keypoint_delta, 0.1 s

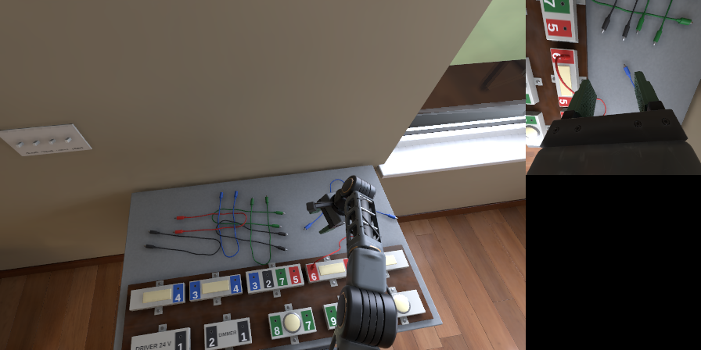R 207 852 381, -39 92 -7, -38 -9 92, 61. Base. Camera 1003, 2 84 55, 100 -2 0

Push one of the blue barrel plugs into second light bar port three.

R527542540449465473457473476 B500500500
